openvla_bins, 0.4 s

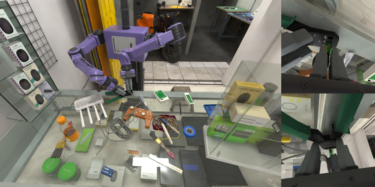R -122 -14 880, 66 42 62, -27 -64 72, 33. L -75 -39 880, 12 94 31, 96 -19 21, 11. Base. Camera 1608, -1 -74 -67

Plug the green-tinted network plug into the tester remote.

128 128 128 128 128 128 94 128 121 123 128 128 128 1 128 128 128
